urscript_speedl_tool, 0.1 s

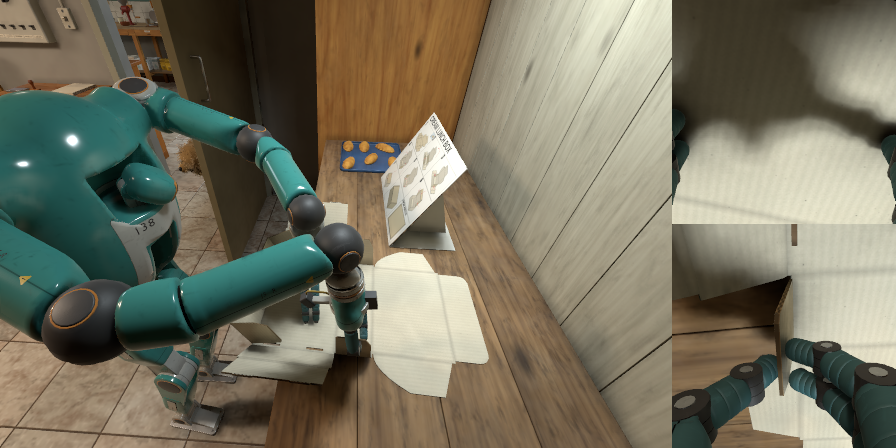R 49 521 305, 17 98 -2, 10 0 99, 3, tips 0 -11 146, 12 9 147, -12 11 147. L -52 583 468, -1 100 -1, -9 1 100, 126, tips 0 76 145, 12 -74 147, -12 -74 147. Base. Camera 599, 1 62 78, 100 -2 0

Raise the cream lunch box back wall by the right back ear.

speedl(in_tool([0.084, 0.012, -0.048, -0.02, -0.47, 0.01]), a=5) # right
rq_move(255) # right
set_thumb([0.000, -0.028, 0.002]) # right
set_index([0.000, 0.030, 0.002]) # right
set_middle([0.000, -0.015, 0.001]) # right
speedl(in_tool([0.000, 0.000, 0.000, 0.00, 0.00, 0.00]), a=5) # left
rq_move(18) # left
set_thumb([0.000, 0.000, 0.000]) # left
set_index([0.000, 0.000, 0.000]) # left
set_middle([0.000, 0.000, 0.000]) # left
set_base([0.000, 0.000, 0.00])
